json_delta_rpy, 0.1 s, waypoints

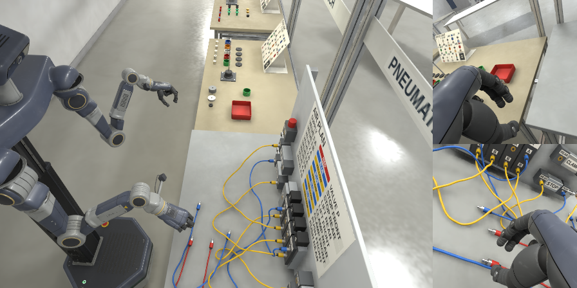R 544 -124 969, 11 13 -99, 96 -29 7, 28, tips 15 25 124, 24 68 125, 6 68 125, -10 40 66, -21 39 60. L 412 453 1102, 32 -8 -94, -77 -60 -21, 27, tips 15 -26 124, 23 -68 125, 6 -68 126, -10 -41 66, -22 -39 60. Base. Camera 682 -628 1981, -2 68 -74, 100 5 2

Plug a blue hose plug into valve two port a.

{"right": {"position": {"x": 18.0, "y": 44.6, "z": -17.7}, "rotation": {"roll": -0.4, "pitch": 1.1, "yaw": 3.0}}, "left": {"position": {"x": 0.1, "y": 0.0, "z": -0.1}, "rotation": {"roll": 0.1, "pitch": 0.0, "yaw": 0.0}}, "base": {"forward": -0.4, "left": 0.6, "turn_left": 0.0}}
